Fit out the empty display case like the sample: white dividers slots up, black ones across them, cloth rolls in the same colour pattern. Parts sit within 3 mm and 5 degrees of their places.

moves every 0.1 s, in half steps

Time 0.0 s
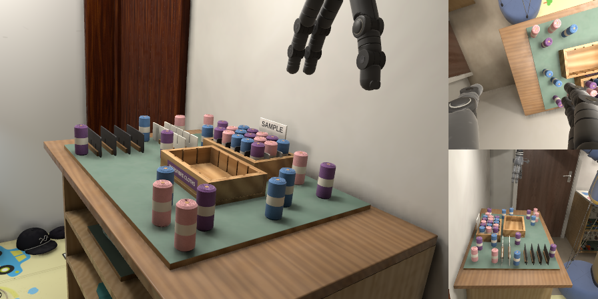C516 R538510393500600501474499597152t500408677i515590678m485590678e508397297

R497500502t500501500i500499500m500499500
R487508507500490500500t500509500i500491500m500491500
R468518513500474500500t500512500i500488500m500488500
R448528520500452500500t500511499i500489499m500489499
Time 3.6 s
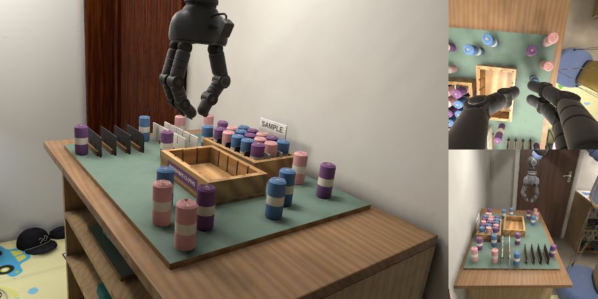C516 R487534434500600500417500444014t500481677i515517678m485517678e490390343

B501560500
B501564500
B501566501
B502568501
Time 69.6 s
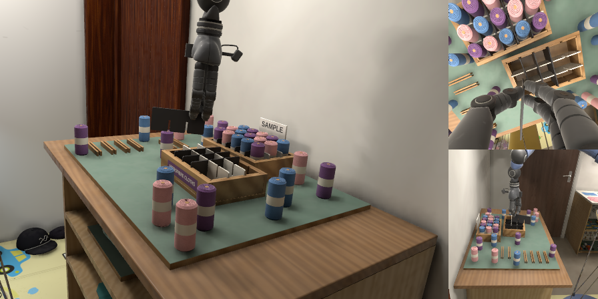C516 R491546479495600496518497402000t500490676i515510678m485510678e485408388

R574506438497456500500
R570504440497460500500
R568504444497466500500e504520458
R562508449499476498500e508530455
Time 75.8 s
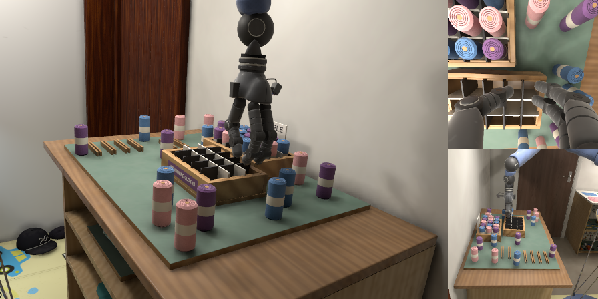C516 R516561456501600495550495414041t500468677i515533678m485530678e488424370

R474464443500512500500i500502500e481472435
R467476423503516500500i500499500e476484411
R465486412503518500500
R462492409501522502500
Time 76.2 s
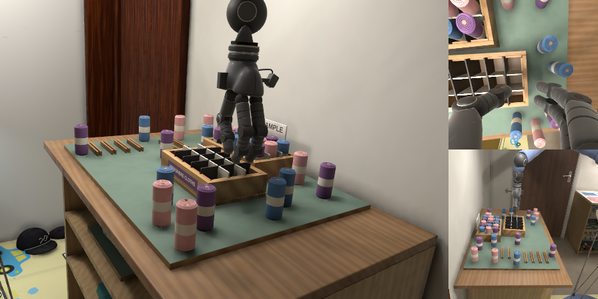C516 R509556438501600496539496408044t500466676i515533678m485532678e483420352

R460494409501524502500
R459496411503526500500
R461496410503526500500e453504396
R462494409501524502500
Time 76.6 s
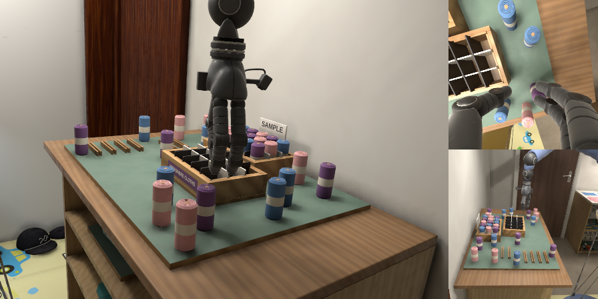C516 R501555417501600499520499402044t500466676i515533678m485532678e473421328

R462494412500522500500
R463498413500520500500
R466498418500516500500
R468504427500510500500e447512429
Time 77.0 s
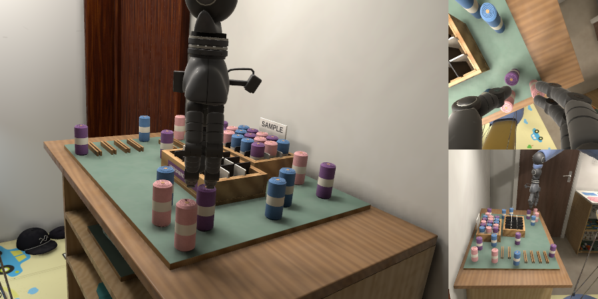C516 R493554398501600500506500400044t500466676i515533678m485532678e461425307

R472510439
R483516466
R491522487498500501500e493526483
R497516500e499522491
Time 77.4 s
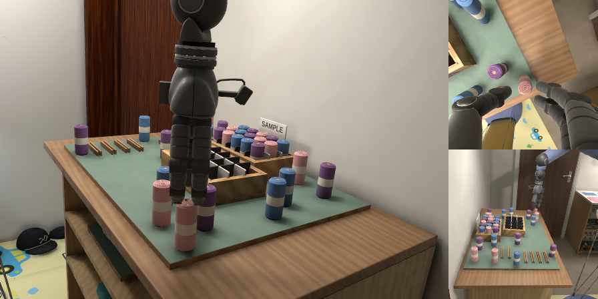C516 R490558391500600500505500400044t500466676i515533678m485532678e455429299

hold
R498500501
hold
hold
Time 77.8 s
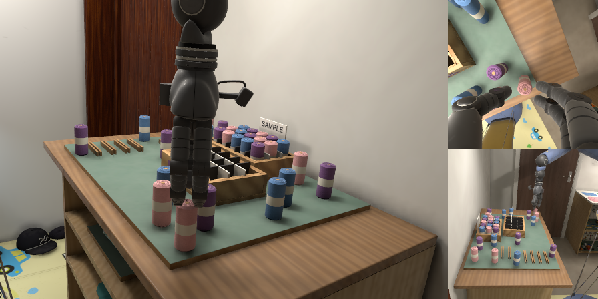C516 R491558391500600500505500400044t500466676i515533678m485532678e455430299

hold
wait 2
R494516499t500505500i500495500m500495500
R493530497e500526493
R496530501i500495500e500536490
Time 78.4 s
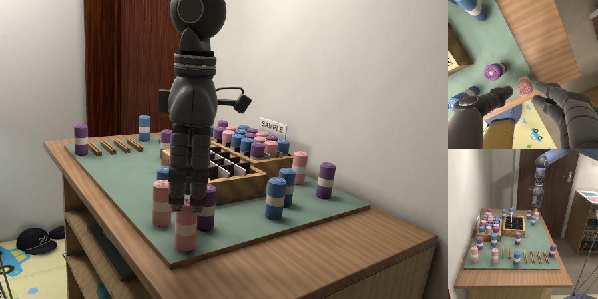C516 R490562390500600499505499400037t500469676i515530678m485529678e456433298

R498526501t500505500i500495500m500496500e500530493
R498516501500500500500i500495500m500496500e498518494
R497504502t500505500i500495500m500496500
Rt500504500i500495500m500496500
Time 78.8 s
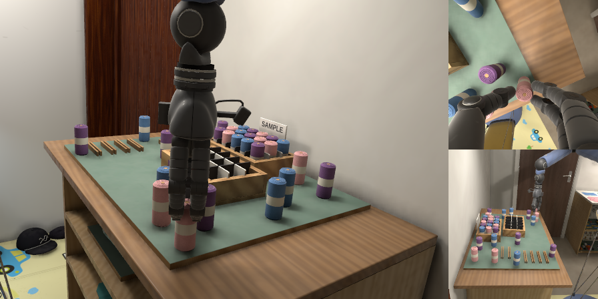C516 R490565390500600500505500400028t500474676i515524678m485525678e456437298

Rt500499500i500495500m500495500
Rt500502499i500498499m500499499
Rt500506498i500497498m500497499
Rt500511497i500495498m500496498
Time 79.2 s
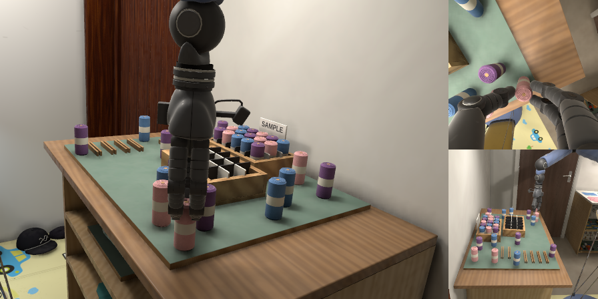C516 R490565390500600500505500400026t500474676i515522678m485523678e456437298

R498498501t500511497i500494498m500494498
R498478501i500493498m500493498
R498454501i500492498e486470490
R497432502e481454491
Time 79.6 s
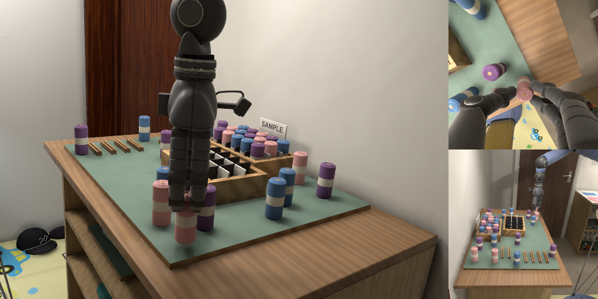C516 R490560390500600500505500400024t500477676i515523678m485524678e455434297

R498414504e480454492
R502410516e487460499
R509418533e503458518
R520448562e533460553
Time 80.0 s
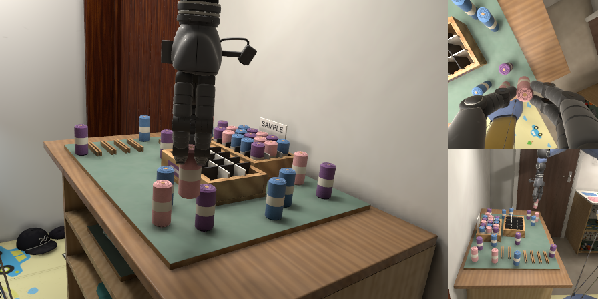C516 R491541394500600500505500400024t500476676i515522678m485524678e453424298

R530474591e555464581
R531492603e560472592
R531494603499500498500
R529492600
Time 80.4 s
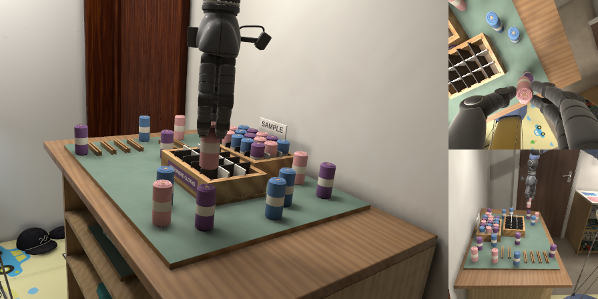C516 R499538415500600499505499400024t500476676i515522678m485524678e467417319

R529492600
R532492600e541486589
R531496598e537486589
R525504587
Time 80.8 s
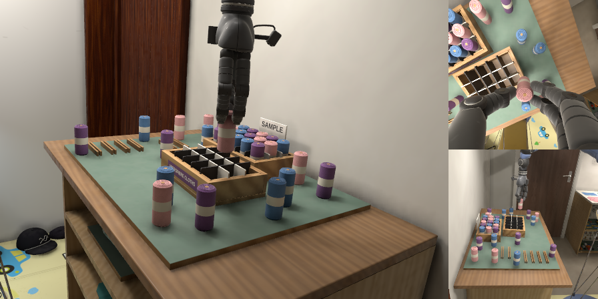C516 R506536437500600499505499400024t500476676i515522678m485524678e477414340

R520514569
R509522537
R501526512
R497518500
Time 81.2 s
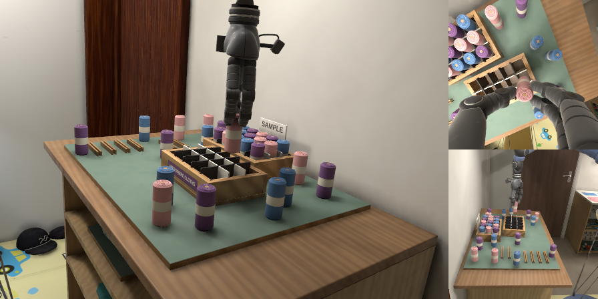C516 R509540447500600499505499400024t500476676i515522678m485523678e481417350

hold
hold
hold
hold
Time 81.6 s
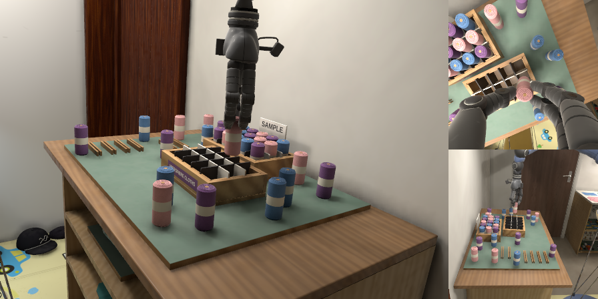C516 R509541447501600499505499400024t500476676i515522678m485523678e481418349

R497500500
hold
hold
hold
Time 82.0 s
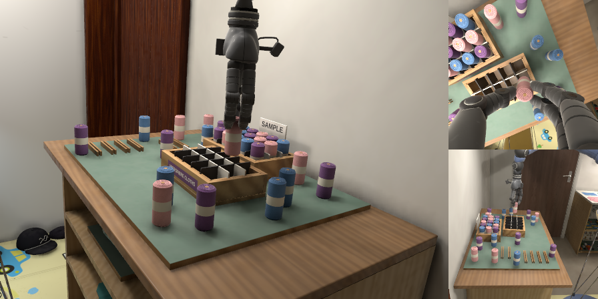C516 R509541447501600499505499400024t500476676i515522678m485523678e481418349

R498510501498500501500
R500520500
R502530499
R500536500
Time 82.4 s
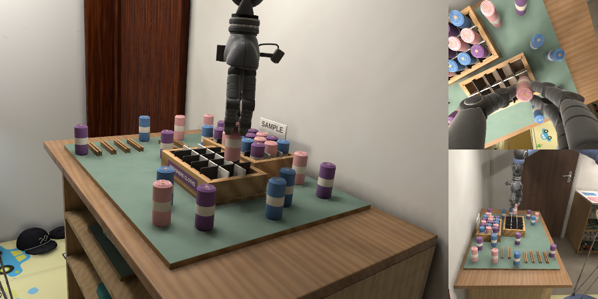C516 R509545446500600499505499400024t500476676i515522678m485523678e482420350

R497544500
R497548500e507522503
R498546501e506520505
R497542502e507522503
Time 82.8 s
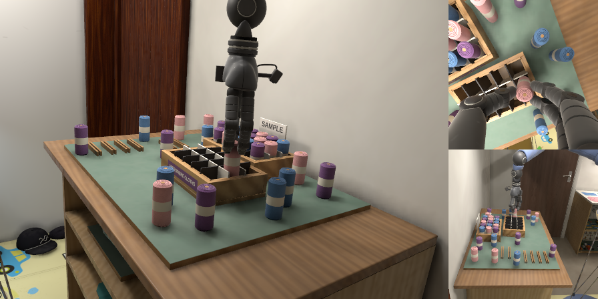C516 R509555446500600499505499400024t500476676i515522678m485523678e484425352

R496536501e506520501
R498528501
R498520501
R497512502
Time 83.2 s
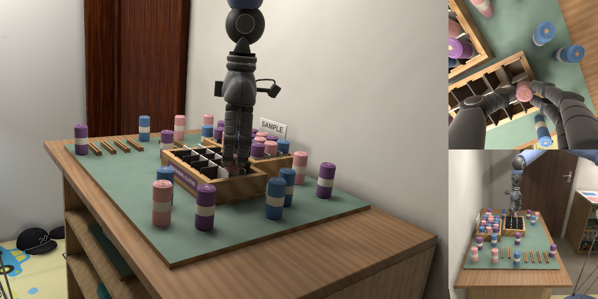C516 R509562446500600499505499400024t500476676i515522678m485523678e485429353

R497508502
R498506501
hold
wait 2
R497500502
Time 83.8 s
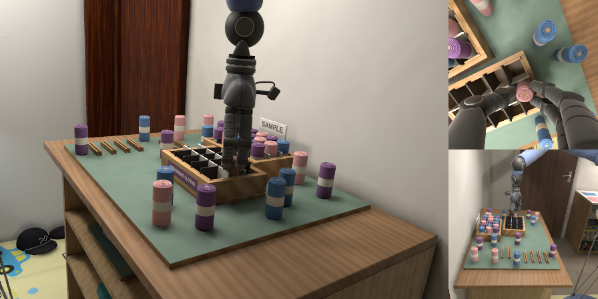C516 R509563446500600499505499400024t500477676i515522678m485524678e485430353

R497496502
hold
R500500503
R498504501
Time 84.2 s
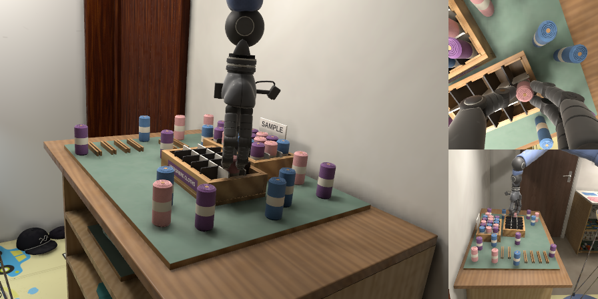C516 R509563446500600499505499400024t500477676i515522678m485523678e485430353

R498506501
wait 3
Rt500504499i500496499m500496499
Rt500499500i500499500m500499500
Rt500498500i500502500m500502500
Rt500497500i500503500m500503500
Rt500497500i500504500m500504500
